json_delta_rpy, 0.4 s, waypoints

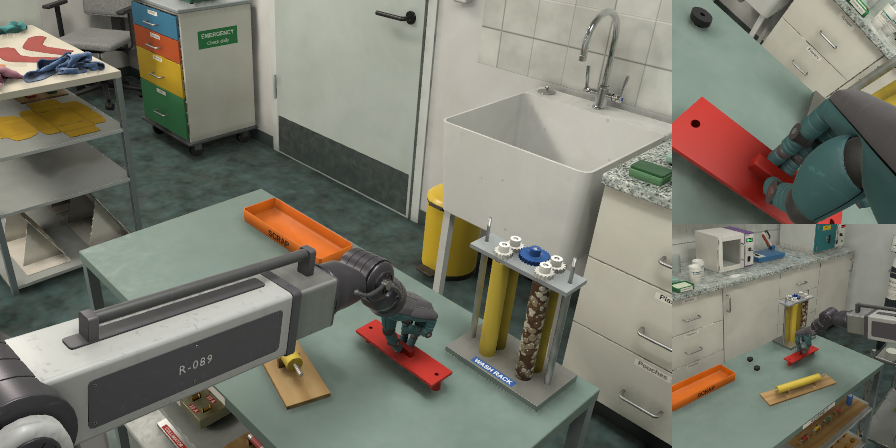R 654 232 53, 2 -1 -100, 96 29 2, 7, tips 15 36 121, 23 58 122, 7 58 123, -8 28 64, -17 31 57. Base. Camera 147 -568 818, 37 79 -49, 91 -41 2

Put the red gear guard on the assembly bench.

{"arm": {"position": {"x": -0.2, "y": -0.4, "z": -3.7}, "rotation": {"roll": 0.0, "pitch": 0.0, "yaw": -0.1}, "grip": 0.00, "thumb": {"thumb_x": 1.0, "thumb_y": 13.2, "thumb_z": -5.1}, "index": {"index_x": -0.6, "index_y": -4.4, "index_z": -0.9}, "middle": {"middle_x": -0.7, "middle_y": -8.0, "middle_z": -3.5}, "ring": {"ring_x": -0.2, "ring_y": 0.1, "ring_z": -0.4}, "little": {"little_x": 0.4, "little_y": 0.1, "little_z": 0.7}}, "base": {"forward": 0.2, "left": -0.1, "turn_left": 0.0}}
